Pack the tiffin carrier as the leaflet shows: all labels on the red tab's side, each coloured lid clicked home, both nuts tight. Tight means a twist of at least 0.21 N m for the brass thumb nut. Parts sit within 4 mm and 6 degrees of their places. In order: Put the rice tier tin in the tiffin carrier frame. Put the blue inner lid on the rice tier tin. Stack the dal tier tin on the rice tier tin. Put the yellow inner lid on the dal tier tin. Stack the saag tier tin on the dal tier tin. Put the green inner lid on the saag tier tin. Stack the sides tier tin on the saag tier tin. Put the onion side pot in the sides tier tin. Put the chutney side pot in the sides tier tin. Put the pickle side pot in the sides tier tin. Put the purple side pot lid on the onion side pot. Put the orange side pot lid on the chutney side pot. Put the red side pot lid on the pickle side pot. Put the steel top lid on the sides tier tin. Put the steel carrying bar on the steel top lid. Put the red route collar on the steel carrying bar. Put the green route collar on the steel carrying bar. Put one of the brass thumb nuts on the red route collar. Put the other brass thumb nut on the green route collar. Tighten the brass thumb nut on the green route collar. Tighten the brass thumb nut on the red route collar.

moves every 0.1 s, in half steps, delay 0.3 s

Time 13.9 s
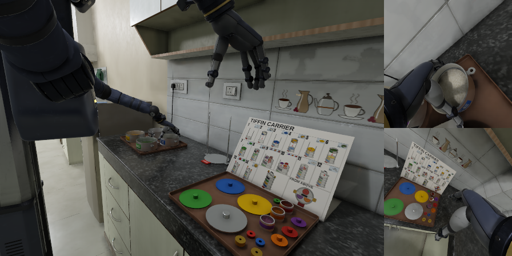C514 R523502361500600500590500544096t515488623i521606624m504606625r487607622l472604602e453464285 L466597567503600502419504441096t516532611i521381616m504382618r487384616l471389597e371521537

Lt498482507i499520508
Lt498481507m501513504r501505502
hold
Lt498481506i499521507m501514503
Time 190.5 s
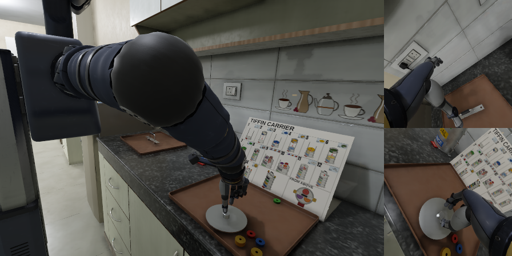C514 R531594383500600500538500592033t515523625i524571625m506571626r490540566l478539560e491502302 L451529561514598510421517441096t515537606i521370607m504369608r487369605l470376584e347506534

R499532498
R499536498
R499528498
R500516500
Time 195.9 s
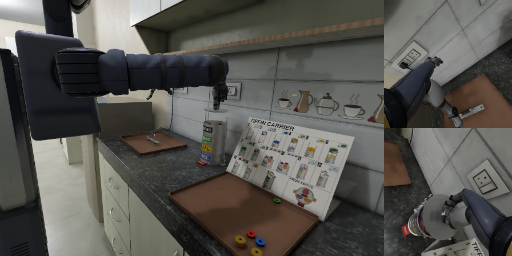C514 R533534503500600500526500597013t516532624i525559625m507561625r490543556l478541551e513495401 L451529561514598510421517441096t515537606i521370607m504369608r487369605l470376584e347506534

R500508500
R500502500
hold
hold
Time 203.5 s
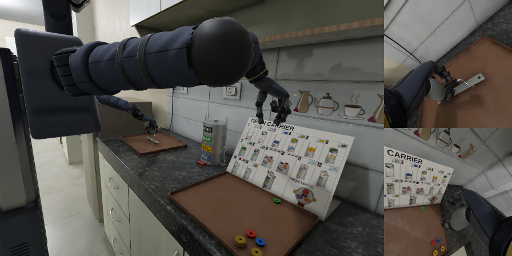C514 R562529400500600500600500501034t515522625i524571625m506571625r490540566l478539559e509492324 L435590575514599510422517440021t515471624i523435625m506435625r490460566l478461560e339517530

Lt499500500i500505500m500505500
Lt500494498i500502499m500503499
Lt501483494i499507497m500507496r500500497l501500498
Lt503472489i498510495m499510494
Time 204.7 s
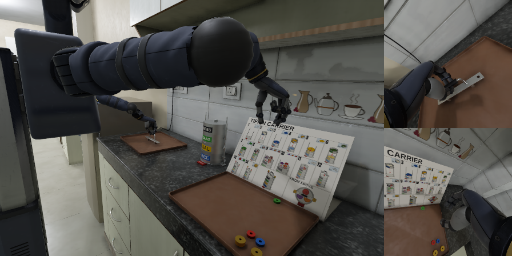C514 R562529400500600500600500500034t515522625i524571625m506571625r490540566l478539559e509492324 L435590575514599510422517440009t515465624i523441625m506441625r490460561l479460555e339517530

L545430439500502500500
L554432433r500499499l500499498
L562436431
L564438432
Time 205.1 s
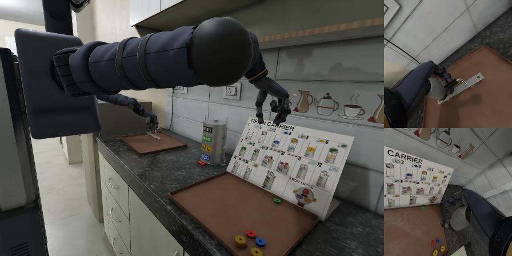C514 R562529400500600500600500500034t515522625i524571625m506571625r490540566l478539559e509492324 L438580570514598510422517440009t515466624i523441625m506441625r490459558l478459553e338514530

L564440432r499499499e550506515
L566440432
L568442433
L571444434
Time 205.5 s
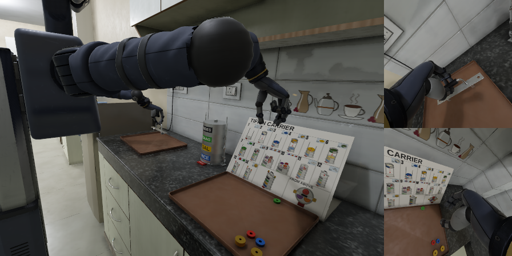C514 R562529400500600500600500500034t515522625i524571625m506571625r490540566l478539559e509492324 L451566555514598511422517441009t515466624i523441625m506441625r490458557l478458551e344516532

L574444438
L576444439
L577446441e600492501
L577446441e602488494
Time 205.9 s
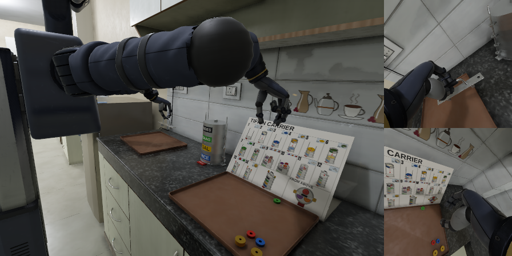C514 R562529400500600500600500500034t515522625i524571625m506571625r490540566l478539559e509492324 L465554541514598510422517441009t515466624i523441625m506441625r490458556l478458551e359518535

L579448442e604486487
L582448446e605482481
L585450449e601474476
L588450450
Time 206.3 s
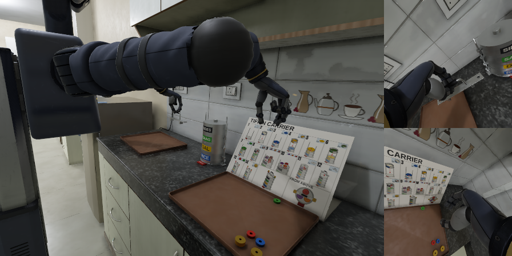C514 R562529400500600500600500500034t515522625i524571625m506571625r490540566l478539559e509492324 L481543528514599510421517440009t515466624i523441625m506441625r490458556l478458551e380517535

L588452452
L589454454
L591456456501502498500
L592458457
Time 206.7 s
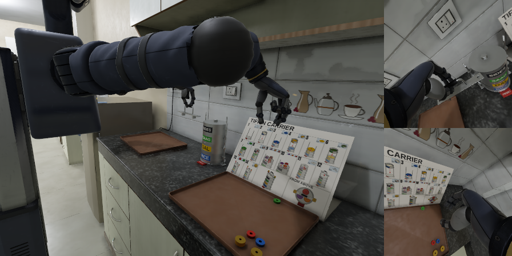C514 R562529400500600500600500500034t515522625i524571625m506571625r490540566l478539559e509492324 L500532517513599510421517441009t515466624i523441625m506441625r490458556l478458551e402512529

L589466462
L583478468e568466439
L561504479e544482456
L536524488
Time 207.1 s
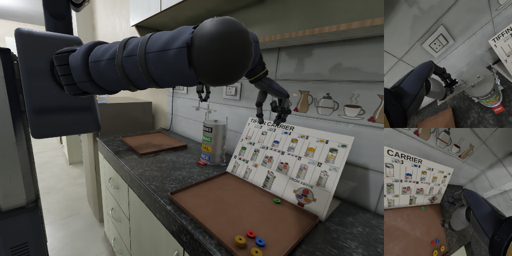C514 R562529400500600500600500500034t515522625i524571625m506571625r490540566l478539559e509492324 L519523508514599510421517441009t515465624i523441625m506441625r490458556l478458551e422506518

L516534498
L502532501
L497520503
L498508501
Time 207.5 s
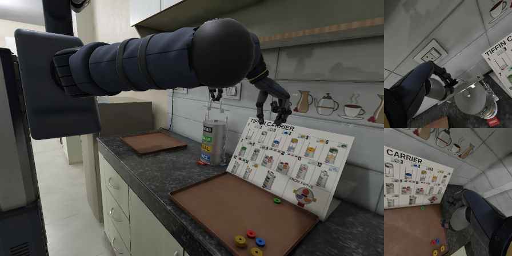C514 R563529399500600500600500500034t515522625i524571625m506571625r490540566l478539559e509492324 L533523502514598511421517441009t515465624i523441625m506441625r490458556l478458551e432502508

Lt502473488m499513493r500499500
hold
L500500500
hold
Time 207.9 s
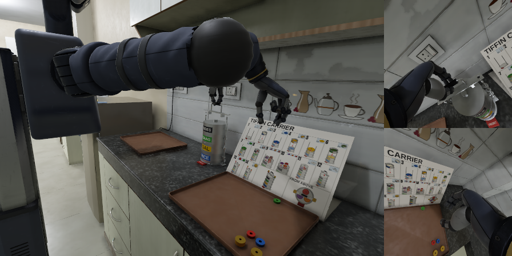C514 R562529400500600500600500501034t515522625i524571625m506571625r490540566l478539559e509492324 L533527503514598511421518441009t515465624i523441625m506441625r490458556l478458551e432504508

hold
hold
L498500499498502499500
L498502499497504497500
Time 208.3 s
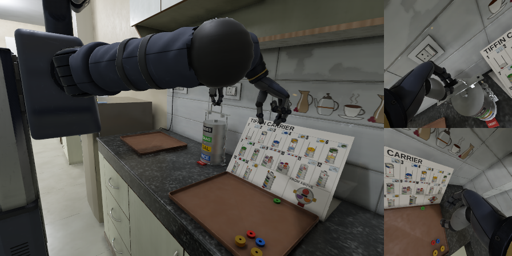C514 R562529400500600500600500501034t515522625i524571625m506571625r490540566l478539559e509492324 L533528503514598511421518441009t515465624i523441625m505442625r490457556l478458551e432505508

L498508501
L499512502
L498514501
L498512501t502474489
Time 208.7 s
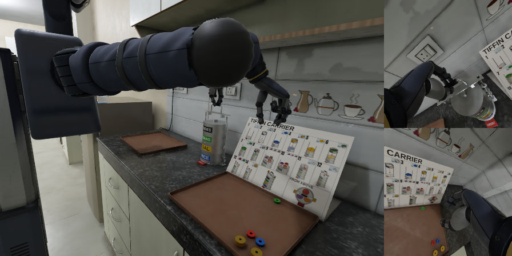C514 R562529400500600500600500501034t515522625i524571625m506571625r490540566l478539559e509492324 L533528502516598509420518442009t515465624i523441625m505442625r490457556l478458551e431505509

L500508500500502500500
hold
hold
hold
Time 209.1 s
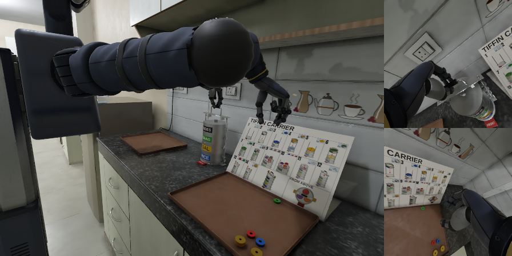C514 R562529400500600500600500500034t515522625i524571625m506571625r490540566l478539559e509492324 L533531502516598509420518443009t515465624i523441625m505442625r490457556l478458551e431507509

L498506499
L498514499
L498516501
L501514502
L500514500
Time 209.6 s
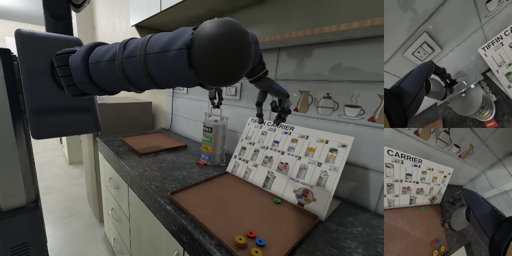C514 R562529400500600500600500500034t515522625i524571625m506571625r490540566l478539559e509492324 L533532502516598509420518443009t515465624i523441625m505442625r490457556l478458551e430508509

L499514498
hold
hold
hold
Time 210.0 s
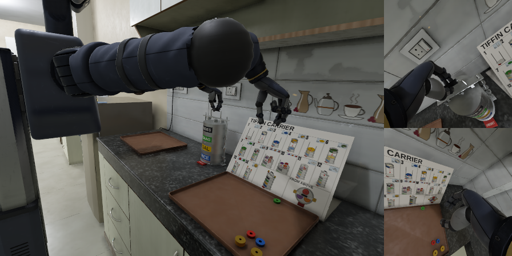C514 R562529400500600500600500500034t515522625i524571625m506571625r490540566l478539559e509492324 L533535503516598509420518443009t515465624i523441625m505442625r490457556l478458551e430510509

hold
Rt500497500i499505501m500496498
Rt500486501i497516502m499483487
Rt500474500i494524501m499474468
Rt501471498i495527497m500479459
Rt501479497i495519496m501490469 Lt501474489i498515494
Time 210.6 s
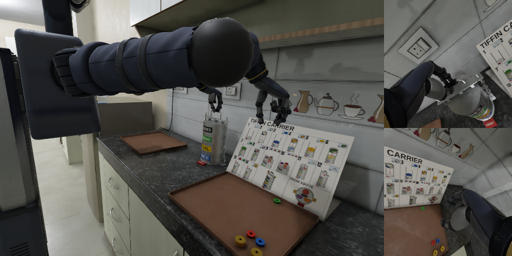C514 R562529400500600500600500501035t515522625i523572625m506570625r490540566l478539559e509492324 L533536502516598509420518443009t515465624i523441625m505442625r490457556l478458551e430510509

Rm501500483
Rt500496499i498503499m500500492
Rm500500496
Rm500500498
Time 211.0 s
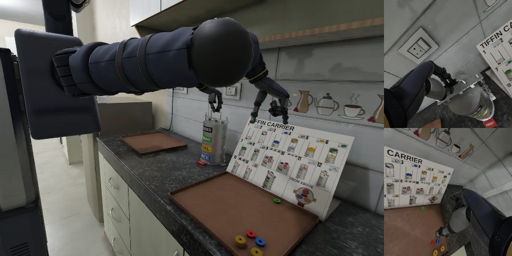C514 R562529400500600500600500500066t515492624i517603624m506543582r490540566l478539559e509492324 L533536502516598509420518443009t515465624i523441625m505442625r490457556l478458551e430510509

hold
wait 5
R496512493t500506501i500488502 Lt500483494i499510496m500508496
R491526484t500512502i500482498 L498498501t500496499i500502499m500502499
R486548471t500513501i500484495 L498496501t500501500i500499500m500499500
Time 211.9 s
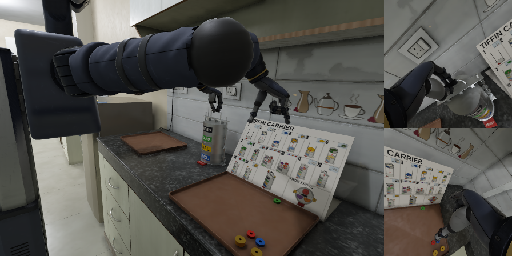C514 R562529400500600500600500501072t515488623i515606623m506544574r490540566l478539559e509492324 L533536502516598509420518443009t515465624i523441625m505442625r490457556l478458551e430510509

R483566461t500511498i500487486 L500494500t500502500i500497500m500498500
R479580454t500510492i501488486 L500482500t500503500i500496500m500497500
R476586451t500512484i501489490 L498466501500498500500t500505500i500495500m500495500r500500501l500500501
R476588451t501510485i501495496 L495452504500496500500t500508500i500492500m500491500r500502503l500501504
